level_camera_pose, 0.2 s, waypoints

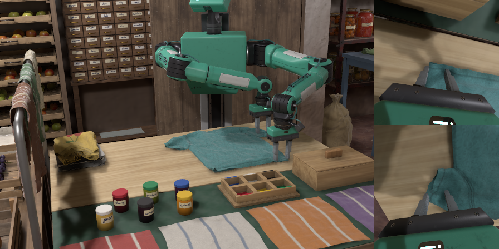R 314 667 1862, 1 100 0, -94 0 -33, 40. L 338 667 1555, 0 100 0, -94 0 -33, 40. Base. Camera 1462, -1 32 95, 100 4 0
R579667715501600500406500467040 L585667639500600500406500467040 B500500500

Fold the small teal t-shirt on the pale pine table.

R577668715500600500406500467030 L583668638501600500406501467030
